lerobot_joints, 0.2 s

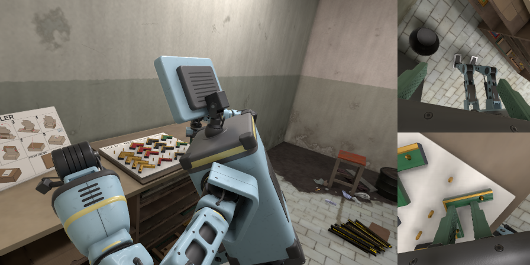R joints 104 111 -71 131 -84 88 96, 284 -492 912, 1 -1 -100, -97 -25 -1, 23. L joints 132 84 -72 118 -62 105 -138, 370 384 1042, 1 -26 -97, 0 -97 26, 110. Torso joints 355. Base. Camera 64 816 1486, 14 -93 -34, -98 -19 11
{"right_j1.pos": 104.2, "right_j2.pos": 111.4, "right_j3.pos": -71.2, "right_j4.pos": 131.1, "right_j5.pos": -84.1, "right_j6.pos": 88.2, "right_j7.pos": 96.0, "right_grip.pos": 21, "left_j1.pos": 131.7, "left_j2.pos": 84.0, "left_j3.pos": -71.9, "left_j4.pos": 117.9, "left_j5.pos": -62.4, "left_j6.pos": 105.0, "left_j7.pos": -138.4, "left_grip.pos": 100, "t1.pos": 355.2, "forward.pos": 0.0, "left.pos": 0.0, "turn_left.pos": 0.0}

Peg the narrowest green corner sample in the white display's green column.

{"right_j1.pos": 103.6, "right_j2.pos": 111.6, "right_j3.pos": -73.6, "right_j4.pos": 131.0, "right_j5.pos": -85.1, "right_j6.pos": 85.5, "right_j7.pos": 95.5, "right_grip.pos": 21, "left_j1.pos": 131.9, "left_j2.pos": 83.6, "left_j3.pos": -71.8, "left_j4.pos": 117.8, "left_j5.pos": -62.3, "left_j6.pos": 105.1, "left_j7.pos": -137.9, "left_grip.pos": 100, "t1.pos": 354.5, "forward.pos": 0.0, "left.pos": -0.1, "turn_left.pos": 0.0}
